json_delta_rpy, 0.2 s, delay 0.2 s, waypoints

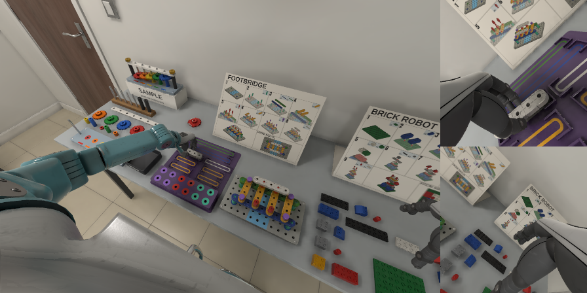R 383 -294 253, 0 0 -100, 100 0 0, 96, tips 15 -12 123, 21 106 124, 4 106 125. L 508 376 30, 3 0 -100, -100 1 -3, 20, tips 14 -29 124, 24 -64 126, 6 -64 125. Base. Camera 110 33 670, 58 28 -77, 43 -90 0

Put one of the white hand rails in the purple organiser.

{"right": {"position": {"x": -0.4, "y": 1.0, "z": 0.5}}, "left": {"position": {"x": 0.0, "y": 0.0, "z": -2.0}, "rotation": {"roll": 0.1, "pitch": 0.0, "yaw": 1.0}, "grip": 0.05, "thumb": {"thumb_x": 0.5, "thumb_y": -11.7, "thumb_z": -3.0}, "index": {"index_x": -1.3, "index_y": 5.6, "index_z": -1.7}, "middle": {"middle_x": 0.3, "middle_y": 5.4, "middle_z": -2.2}}, "base": {"forward": -0.6, "left": 0.3, "turn_left": 0.0}}
